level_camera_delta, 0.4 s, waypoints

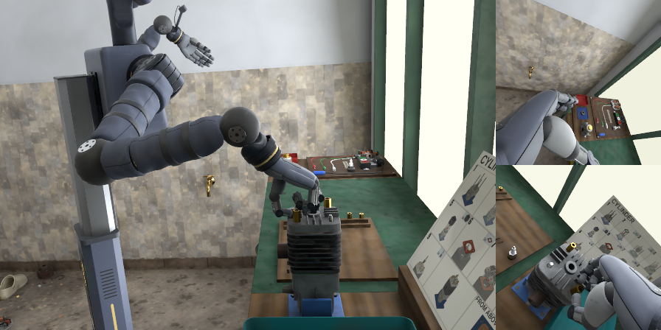R 77 332 813, 0 100 0, 99 0 15, 9, tips 18 30 107, 18 64 108, 7 44 73, -10 41 64, -22 40 58. L -159 21 1869, 82 54 -17, 1 -32 -95, 96, tips 15 12 123, 21 -106 124, 4 -106 125, -13 -107 122, -28 -104 102. Base. Camera 576, -2 26 97, 100 7 0

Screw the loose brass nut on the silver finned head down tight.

R502501502500399500501t500500500i500500500m500500500r500499502l500499502 L501500500 B500500500
